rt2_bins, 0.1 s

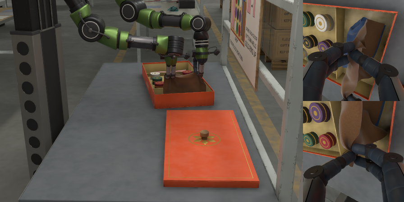R 497 101 946, -19 40 -90, 38 -81 -44, 0, tips 0 -5 142, 12 6 144, -12 7 144. L 623 156 951, -18 40 -90, 38 -81 -44, 0, tips 0 2 144, 12 -6 147, -12 -12 143. Base. Camera 1006 -1650 1480, -30 89 -34, 95 32 -2

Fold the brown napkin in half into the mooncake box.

0 127 129 128 128 128 128 255 128 128 128 128 128 128 128 128 128 128 129 128 128 128 128 255 128 128 128 128 128 128 128 128 128 128 128 128
